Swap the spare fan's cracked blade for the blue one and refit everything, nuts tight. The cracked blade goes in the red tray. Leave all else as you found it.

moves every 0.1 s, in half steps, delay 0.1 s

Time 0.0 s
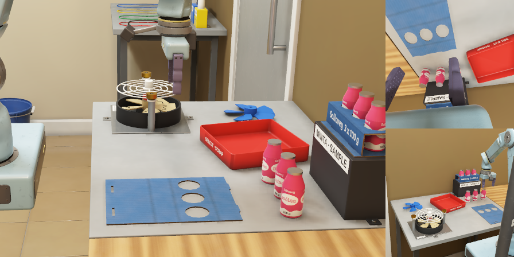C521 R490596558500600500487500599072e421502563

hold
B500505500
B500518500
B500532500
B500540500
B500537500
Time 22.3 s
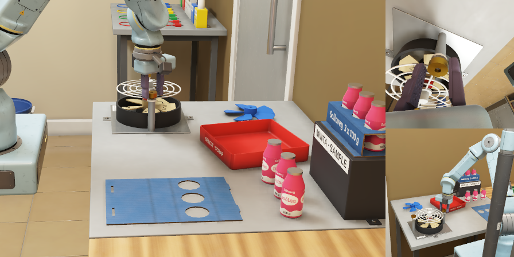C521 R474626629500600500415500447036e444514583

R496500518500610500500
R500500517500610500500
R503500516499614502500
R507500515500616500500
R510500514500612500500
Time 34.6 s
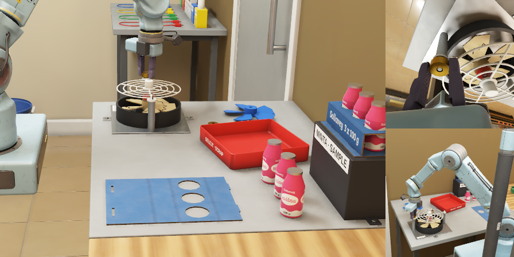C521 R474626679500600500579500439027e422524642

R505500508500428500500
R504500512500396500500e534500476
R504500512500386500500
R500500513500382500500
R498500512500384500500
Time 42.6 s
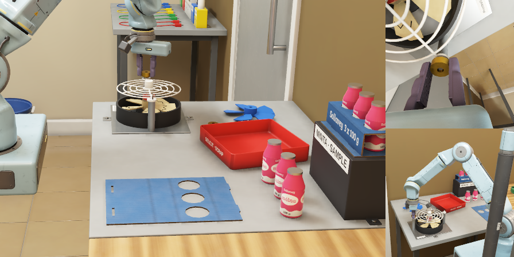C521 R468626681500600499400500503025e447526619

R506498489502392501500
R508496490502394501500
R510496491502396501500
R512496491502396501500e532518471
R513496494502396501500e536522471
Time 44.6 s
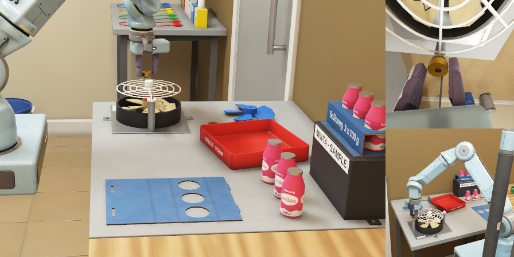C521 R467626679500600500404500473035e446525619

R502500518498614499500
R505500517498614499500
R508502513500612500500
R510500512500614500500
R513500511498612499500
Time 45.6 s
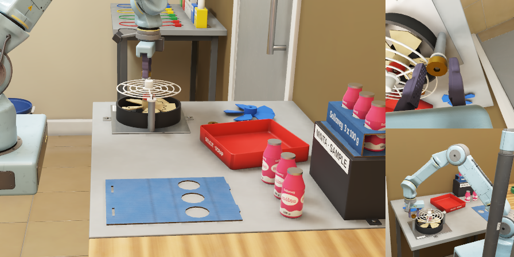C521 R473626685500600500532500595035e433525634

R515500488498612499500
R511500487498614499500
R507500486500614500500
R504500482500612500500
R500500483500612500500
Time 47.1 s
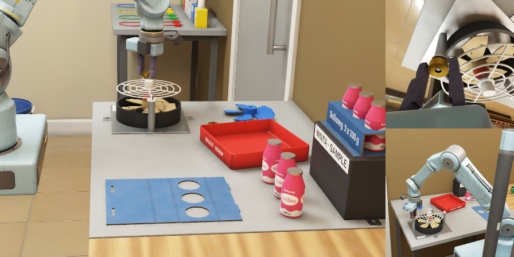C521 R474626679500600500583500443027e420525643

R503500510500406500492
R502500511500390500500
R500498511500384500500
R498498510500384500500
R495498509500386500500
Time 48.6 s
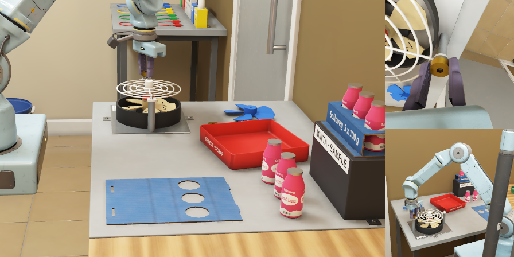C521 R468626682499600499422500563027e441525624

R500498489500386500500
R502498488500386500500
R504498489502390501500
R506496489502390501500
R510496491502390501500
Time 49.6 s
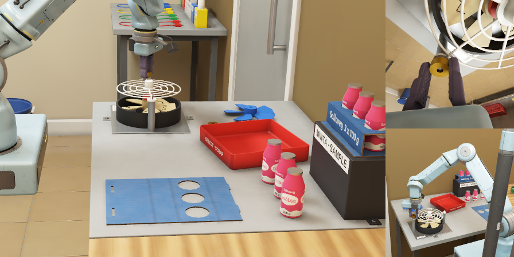C521 R470626677500600499479499402027e456531611

hold
hold
R499496496500508500510
R496496492500520500509
R491496495500552500500
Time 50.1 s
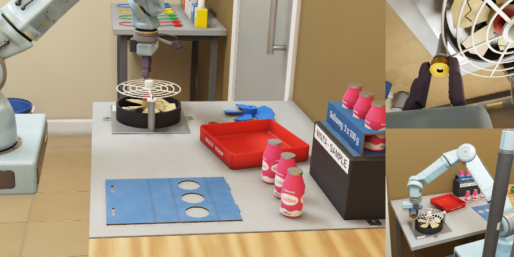C521 R471626677500600499483499401030e455530611

R486500503500584500500
R486504510500600500500
R488502509500602500500
R490500511500608500500
R493500514500606500500
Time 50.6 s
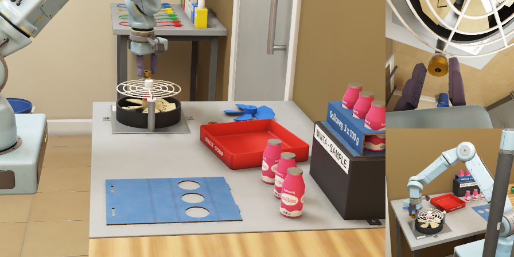C521 R468626678500600500416500445036e448526616

R496500518500610500500
R500500517500612500500
R503500516498612499500
R505500515498612499500
R510500514500614500500
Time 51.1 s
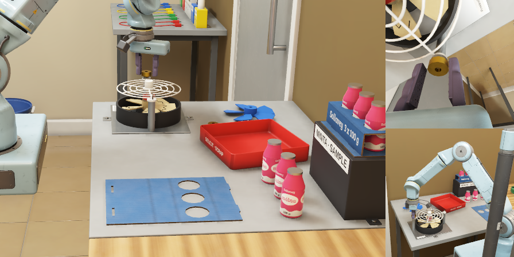C521 R467626682500600500407500536036e442524623

R512500513500612500500e483504524
R514502509500612500500
R515502505500614500500
R516500502500612500500
R518500498499614502500
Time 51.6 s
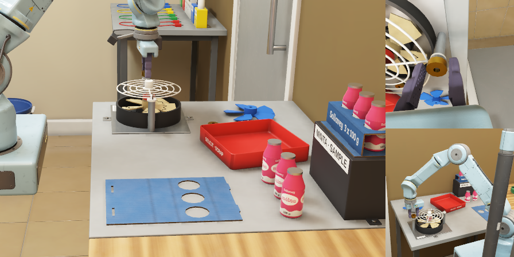C521 R471626685500600500488500599036e436525631

R517500493497612501500
R514500490498612499500
R510500489500616500500
R509500486500614500500
R506500483498614499500
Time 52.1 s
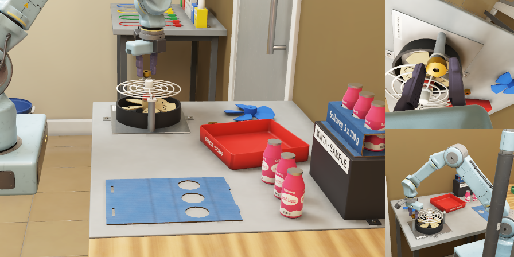C521 R475626683500600500588500548036e428525638

R502502484498614499500
R497500484500612500500e475498516
R493500485500612500500e471496515
R493500489500590500500
R495500496500542500500
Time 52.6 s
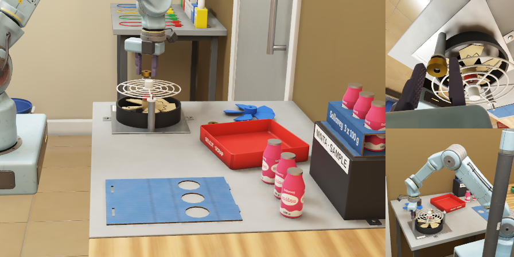C521 R475626678500600500585500448036e421525643

hold
hold
hold
R499500502500490500486
R498500506500474500500
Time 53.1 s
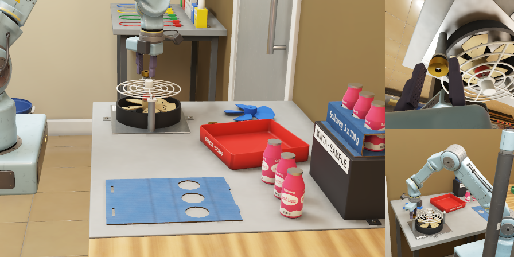C521 R474626678500600500580500440036e421525643

R501500509500440500500
R505500510500406500500
R502500511500388500500
R500498511502386501500
R498498510502386501495
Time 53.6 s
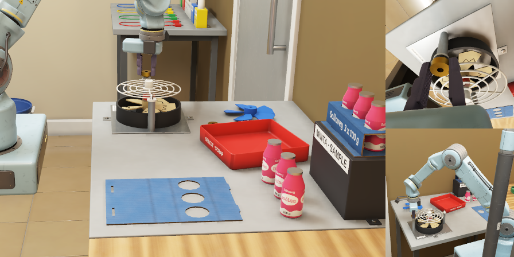C521 R474626681500600499600500500026e425524640

R497498509500388500500
R495498509500386500500
R493498508502388501500
R492496505502388501500
R490496503500386500500e527498472
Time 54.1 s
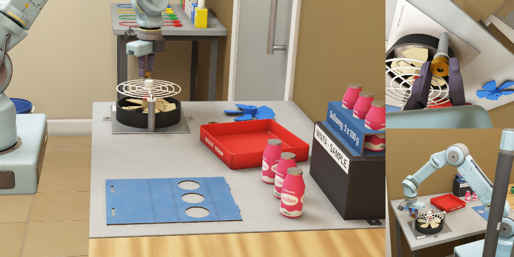C521 R472626684500600500539501592025e433524633

R491496501501386498500
R490496498502388501500
R491496495502386501500
R492494493502386501500
R495494492501386498500
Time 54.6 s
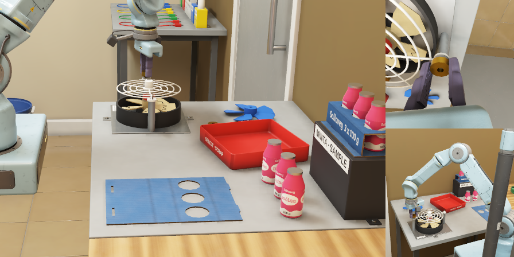C521 R469626683500600499438500578025e440524626

R495494490501386498500
R498494489502386501500
R500494489502388501500
R502496488500386500500
R504500489500392500500
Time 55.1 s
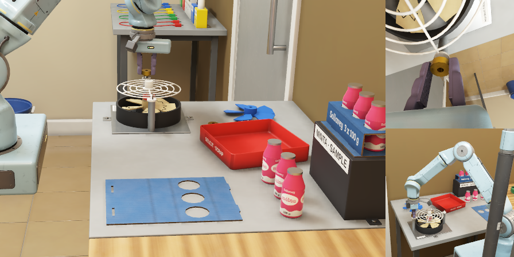C521 R468625680500600500402500483025e447525618

R506500489502394501500
R508498490502398501500e530516470
R509498493500396500500e531518473
R510500495500396500500
R508500496500420500500
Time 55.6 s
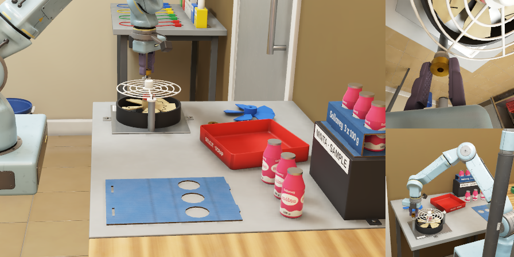C521 R470625678500600500462500408025e455530611

R504500499500464500500
hold
R500500500
hold
R500494500
R500486500
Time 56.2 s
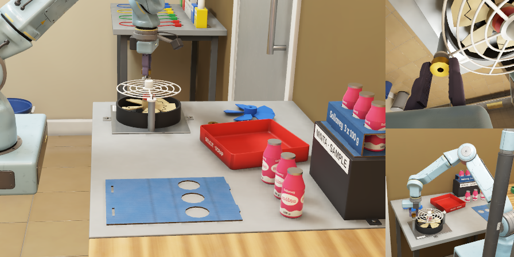C521 R471625677500600499487500401025e456530610

R500478500
R500474500
R508472501500518500500
R525470503500548500500
R542476507500576500500
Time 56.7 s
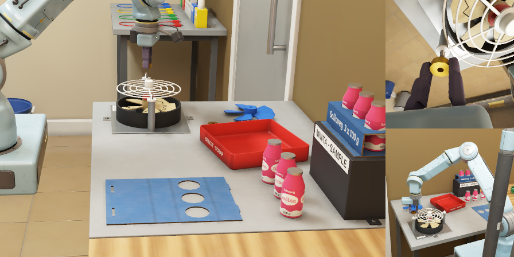C521 R471619677500600500481500402025e454528609

R558486510500592500500
R568494512500600500500
R572500513500604500500
R574506514500606500500
R571516515500602500500e520538533
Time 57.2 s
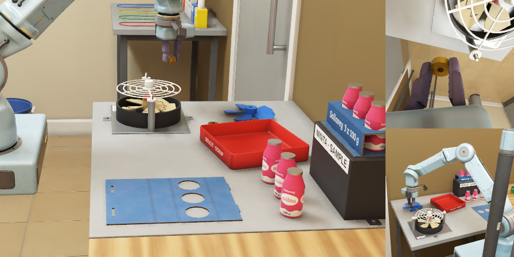C521 R489616680500600500408500460025e454532617

R569530516498602499500e523546536
R562546516498602499500
R552560515501604498500
R543570511501604498500
R533574510500604500500
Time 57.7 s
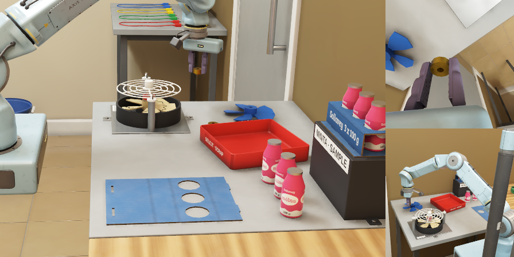C521 R506627684500600500415500553025e460545627

R526578510500606500500
R519570505498594499500
R512558502498576499500
R506544502500550500500
R503530499500524500500
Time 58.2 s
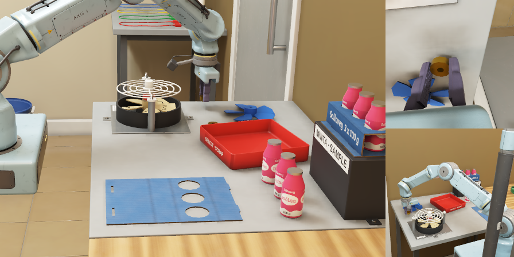C521 R512646686500600499484501599025e461557635

R500516500
R500508500
hold
hold
R500500500
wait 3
R500500500500500500510
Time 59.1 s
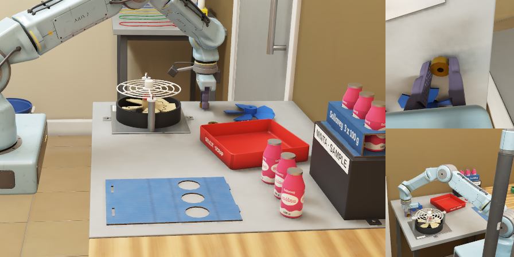C521 R512649686500600499490501599025e462558636

hold
hold
hold
R499494502
R499478504
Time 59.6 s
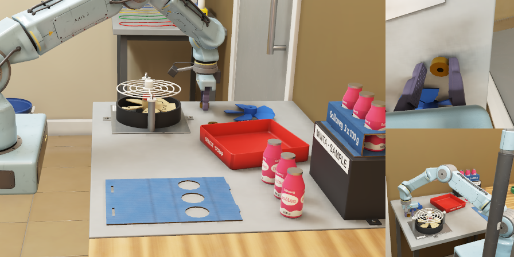C521 R512648686500600499490501599035e462558636

R496454505
R494426500
R486410491
R473404480
R457414467500498500500
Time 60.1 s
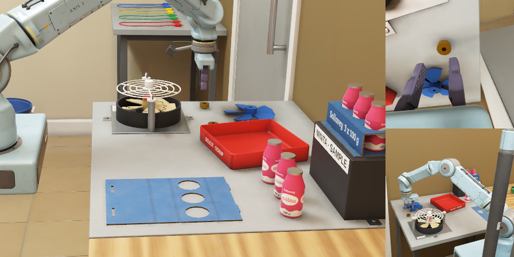C521 R509629684500600500490501599035e456544632

R439432457
R425452447
R417476440
R414492437
R412498436499498502500
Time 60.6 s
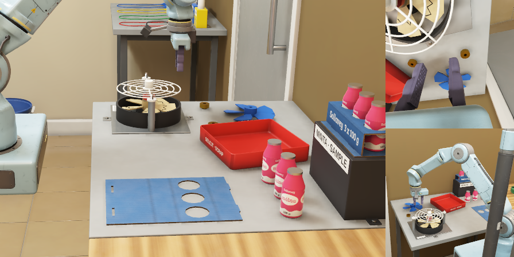C521 R489618670501600500489500599035e442522620

R420498444
R437500456
R458500470
R482500485
hold
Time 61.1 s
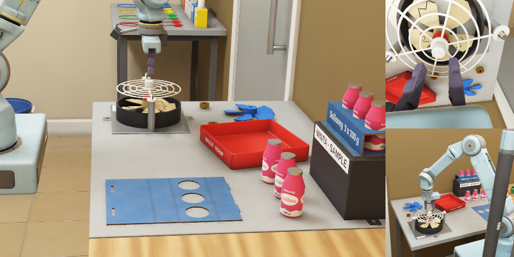C521 R474617660500600500488500599035e433514613

R500500500
hold
R500506500500498500500
R498522499
R498534499500498500500
R498534499
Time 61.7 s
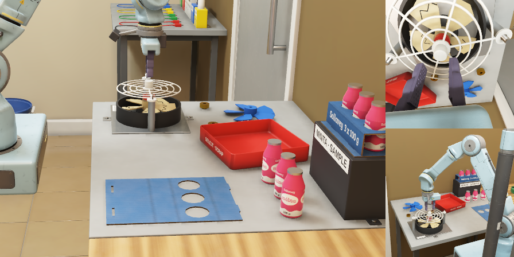C521 R474619659500600500488500599035e434514614

R501528498
R501520496
R501514496
R499508497
hold
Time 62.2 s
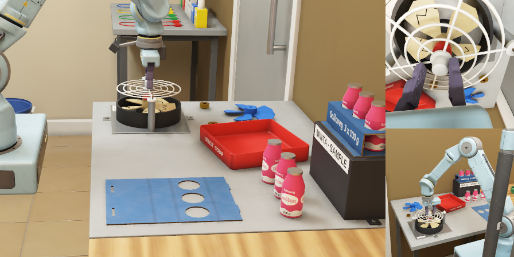C521 R474626659500600500487500599035e437517616

R500500500
hold
R500498500500500500479
hold
R500500500
hold
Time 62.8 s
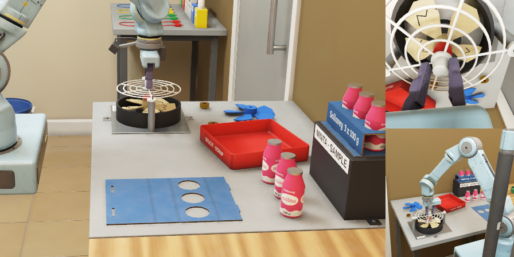C521 R473626659500600500487500599021e437517616

hold
hold
R500496500500500500490
R500484500
R500470500
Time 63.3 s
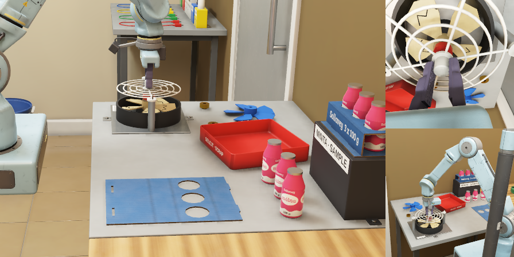C521 R473626659500600500487500599021e436516615

R500462500
R501458496500502500500
R503454486500508500500
R506460466500514500500
R513476435500518500500
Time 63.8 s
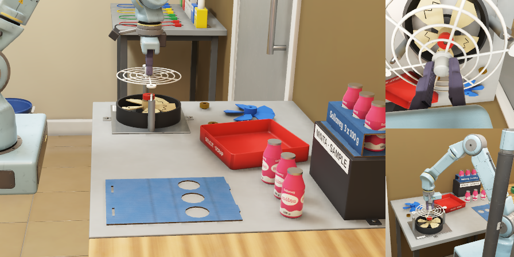C521 R474615656500600500491500600020e431511610

R518492411500520500500
R516498402500522500500
R515500399500522500500e492486450
R518500398500524500500e494488451
R517502400500524500500
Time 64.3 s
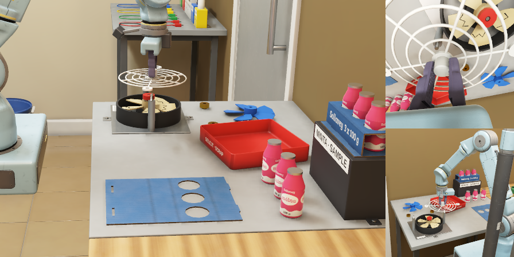C521 R478613631500600500511500599020e428507597

R517506400498522499500
R516514402498522499500
R517530406500522500500
R514548420500524500500
R511570447500524500500
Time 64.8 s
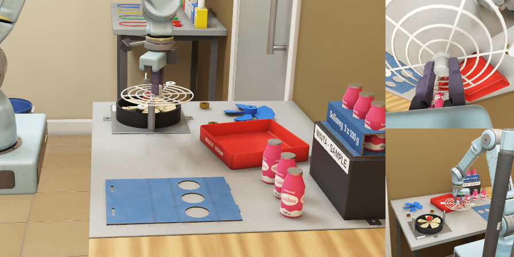C521 R482617607500600500530500595020e429506590

R507586469500522500500
R503594486500522500500
R501588496498520499500
R499570502498516499500
R500550500500510500500
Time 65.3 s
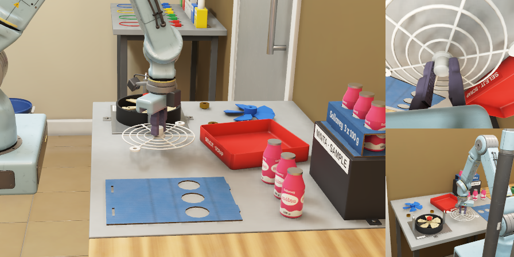C521 R484642599500600500551500586020e448519592

R500532500
R500518500500502500500
R500508500
hold
hold
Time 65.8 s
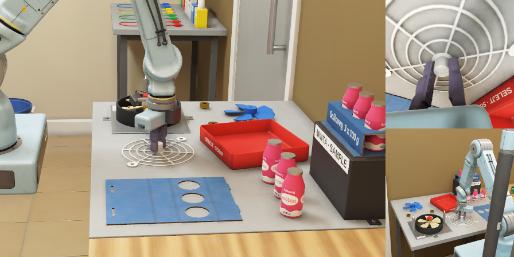C521 R484647599500600500554500584020e452521593

R500500500
hold
hold
hold
R500500500500500500519
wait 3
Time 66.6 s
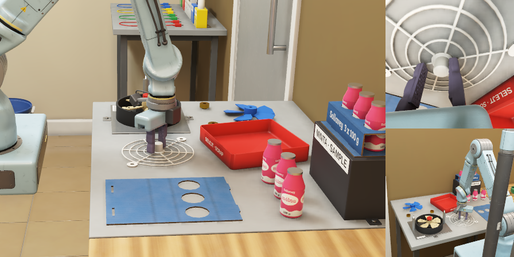C521 R484647599500600500554500584039e452521593

R502498501
R503486503
R504468506500504500500
R504442508500522500500
R502424511500542500500
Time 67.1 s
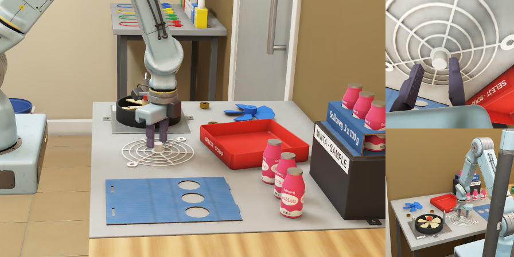C521 R485640600500600500560500580040e447517593

R501416526500554500500
R500422542500558500500
R497432561500560500500
R492450574499560502500
R492468582499560502500
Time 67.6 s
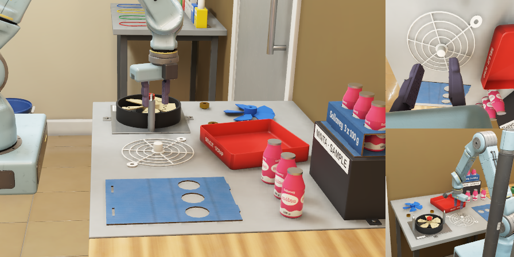C521 R484621613500600500593500537040e431509602

R490484586500560500500
R487492589500560500500
R488500587500560500500
R487504589500562500500
R485508588500560500500
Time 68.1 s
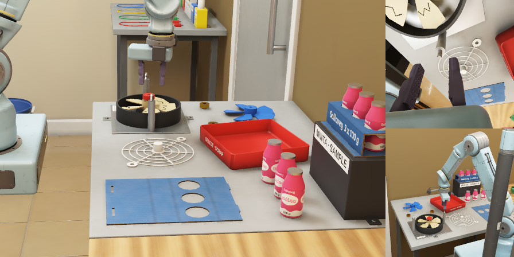C521 R481619636500600500598500481040e425511618

R485518584501560498500
R485528571501556498500
R489538547500544500500
R494536521500530500500
R498522506500516500500
